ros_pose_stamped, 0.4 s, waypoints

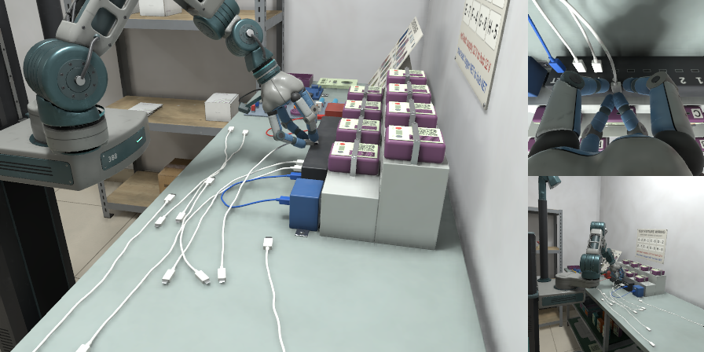R 561 193 897, 58 2 -82, 55 73 41, 13, tips 0 -28 154, 29 0 156, 0 4 156, -12 0 158. Base. Camera 743 -795 1276, -26 86 -44, 96 28 -1
pose: {position: {x: 0.5611, y: 0.1927, z: 0.8969}, orientation: {x: 0.346, y: 0.888, z: 0.123, w: 0.278}}
gripper: {position: 0.0134}
thumb: {thumb_x: 0.0000, thumb_y: -0.0280, thumb_z: 0.1545}
index: {index_x: 0.0287, index_y: 0.0000, index_z: 0.1561}
middle: {middle_x: 0.0000, middle_y: 0.0044, middle_z: 0.1564}
ring: {ring_x: -0.0116, ring_y: 0.0000, ring_z: 0.1581}
base: {forward: 0.0000, left: 0.0000, turn_left: 0.000}

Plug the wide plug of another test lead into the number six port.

pose: {position: {x: 0.5610, y: 0.1917, z: 0.8926}, orientation: {x: 0.346, y: 0.889, z: 0.118, w: 0.276}}
gripper: {position: 0.0000}
thumb: {thumb_x: 0.0000, thumb_y: -0.0280, thumb_z: 0.1566}
index: {index_x: 0.0318, index_y: 0.0000, index_z: 0.1570}
middle: {middle_x: 0.0000, middle_y: -0.0160, middle_z: 0.1427}
ring: {ring_x: 0.0115, ring_y: 0.0000, ring_z: 0.1440}
base: {forward: -0.0001, left: 0.0000, turn_left: 0.000}
